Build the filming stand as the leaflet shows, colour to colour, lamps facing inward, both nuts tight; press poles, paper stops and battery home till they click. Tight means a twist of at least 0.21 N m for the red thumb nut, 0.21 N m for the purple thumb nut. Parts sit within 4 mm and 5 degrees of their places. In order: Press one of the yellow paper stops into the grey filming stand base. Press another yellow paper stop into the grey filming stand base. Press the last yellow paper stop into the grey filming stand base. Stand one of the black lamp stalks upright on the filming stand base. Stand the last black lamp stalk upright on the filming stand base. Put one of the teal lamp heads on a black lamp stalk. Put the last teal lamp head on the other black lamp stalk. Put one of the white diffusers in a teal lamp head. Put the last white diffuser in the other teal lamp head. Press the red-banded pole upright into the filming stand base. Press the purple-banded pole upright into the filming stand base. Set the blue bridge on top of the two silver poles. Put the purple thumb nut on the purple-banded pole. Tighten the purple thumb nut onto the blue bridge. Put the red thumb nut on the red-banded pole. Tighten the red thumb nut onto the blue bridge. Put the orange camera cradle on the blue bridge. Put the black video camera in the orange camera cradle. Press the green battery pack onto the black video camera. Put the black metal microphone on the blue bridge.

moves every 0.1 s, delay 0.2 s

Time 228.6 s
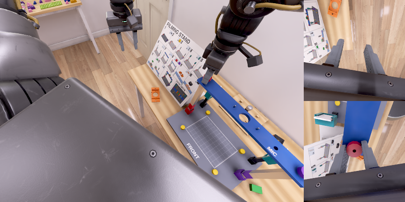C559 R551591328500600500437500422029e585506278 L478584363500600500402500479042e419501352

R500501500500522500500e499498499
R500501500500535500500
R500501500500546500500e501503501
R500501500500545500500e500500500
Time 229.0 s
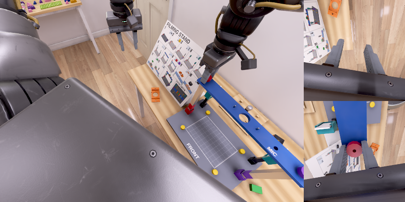C559 R551591328500600500415500448029e585506278 L478583363500600500402500479042e419501352

R500501500500535500500
R500501500500519500500
R500501500500507500500
hold
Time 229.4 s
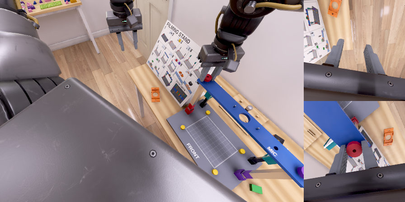C559 R551591328500600500400500497029e586506278 L478583363500600500402500479042e419501352

hold
R500501500500488500510
R500501500500475500500e496492497
R500501500500459500500
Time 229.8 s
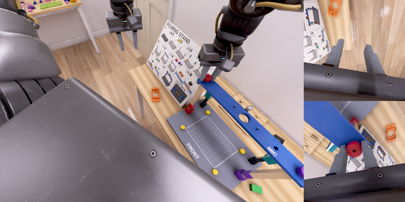C559 R551591328500600500400500504029e586507279 L478583363500600500402500479042e419501352

R500499500500449500500
R500499500500443500500
R500499499500442500500e491486495
R500500500500442500500
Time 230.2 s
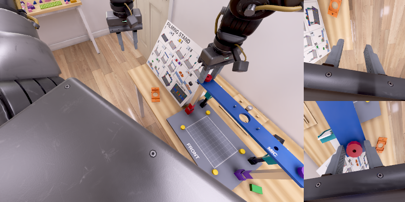C559 R551591328500600500411500455039e584503277 L478583363500600500402500479042e419501352

R500500500500442500500
R500500500500442500500e490488495
R500499500500442500500
R500499499500442500500
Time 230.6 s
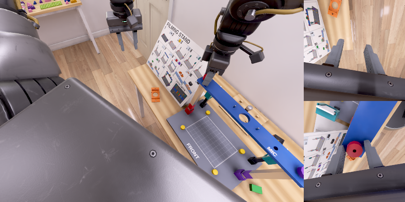C559 R551591328500600500482500402039e579497275 L478584363500600500402500479042e419501352

R500500499500442501500e495494497
R500500500500442501500e499497498
R501500500500442500500e501500499
R501500500501442500500e501500499
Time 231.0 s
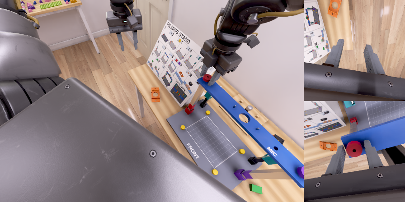C559 R551591328500600499550499414039e576494274 L478584363500600500402500479042e419501352

R500500500500442500500e501500499
R500500500500442500500e500500500
R499500500500442500500e500500500
R500500500500441500500e501500500
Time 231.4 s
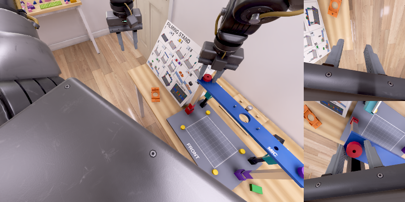C559 R551591328500600500597500477039e576494274 L478583363500600500402500479042e419501352

R500500500500441500500e501499499
R501500500500442500500e501500500
R500500499500442500500e500500499
R500499499500442500500e500499499
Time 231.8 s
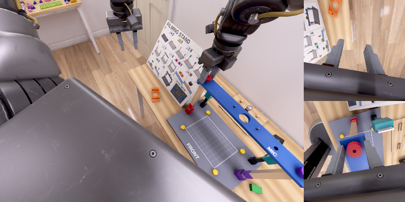C559 R551591328500600500583500556039e576494274 L478584363500600500402500479042e419501352

R500500500500441500500e500500500
R500500500500441500500e500500500
R500500500500444500500
R500499500500453500500e496496499
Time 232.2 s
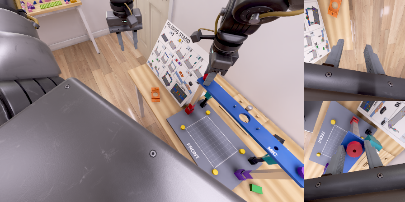C559 R551591328500600500517500599039e576494274 L478583363500600500402500479042e419501352

R500499500500467500486
R500500499500493500500
R501500499500517500500
R500500500500538500500
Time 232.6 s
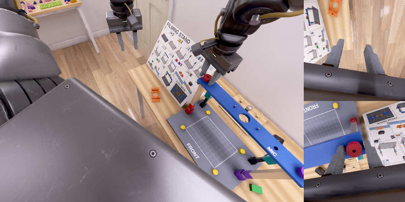C559 R551591328500600500451500587029e575493273 L478584363500600500402500479042e419501352

R500500500500551500500
R500500500500557500495
R500500500500559501500
R500500500500559501500
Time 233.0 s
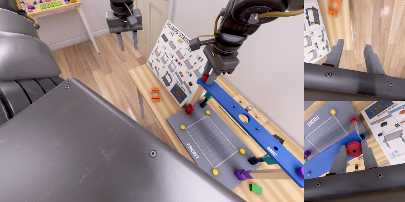C559 R551591328500600500494500600028e577495274 L478584363500600500402500479042e419501352

R500500500500559500500
R500500500500558500500
R500500500500558500500
R500501500500558500500
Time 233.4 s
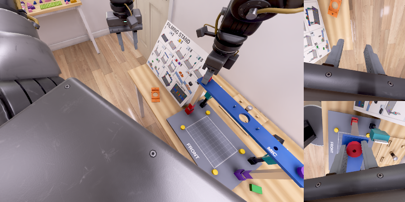C559 R551591328500600500576500565028e583502277 L478584363500600500402500479042e419501352

R500501500500558500500e505511504
R500501500500558500500e502505502
R500501500500559500500e501503501
R500501500500558500500e499500500
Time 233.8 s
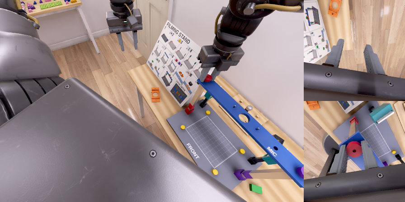C559 R551591328500600500599500490028e585506278 L478584363500600500402500479042e419501352

R500501500500558500500e499500500
R500501500500558500500e499499500
R500501500500558500500e501501500
R500501500500558500500e500501500
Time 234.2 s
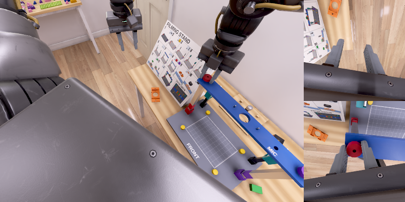C559 R551591328500600500560500420028e585506278 L478583363500600500402500479042e419501352

R500501500500559500500e500500500
R500501500500559500500e501501500
R500501500500559500500e501501500
R500501500500558500500e501502500
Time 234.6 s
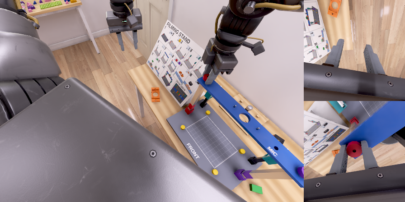C559 R551591328500600500494500400028e585506278 L478583363500600500402500479042e419501352

R500501500500558500500e500499500
R500501500500558500500e501502501
R500501500500556500500e500500500
R500501500500547500500
